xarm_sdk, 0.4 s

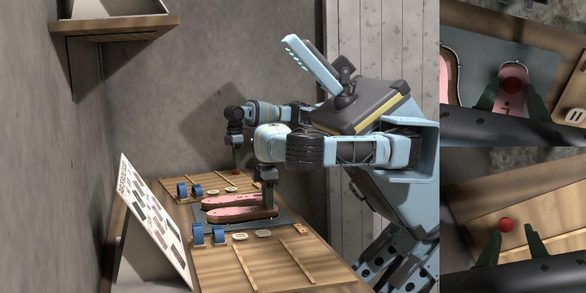R 418 -527 68, 0 0 -100, -3 100 0, 41. L 426 42 53, 1 0 -100, 0 100 0, 44. Base. Camera 793 1574 559, -14 -97 -19, -99 16 -6
right.set_servo_cartesian([418.2, -527.5, 67.6, 179.9, 0.2, -178.5])
right.set_gripper_position(314)
left.set_servo_cartesian([426.3, 41.9, 53.3, 179.8, 0.5, 180.0])
left.set_gripper_position(340)
base.move(0.0, 0.0, 0.0)

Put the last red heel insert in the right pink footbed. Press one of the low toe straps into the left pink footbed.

right.set_servo_cartesian([420.4, -541.1, 67.5, 179.9, 0.2, -176.4])
left.set_servo_cartesian([445.1, 57.4, 77.6, 179.8, 0.5, 180.0])
left.set_gripper_position(624)
base.move(-0.1, 0.0, 0.0)
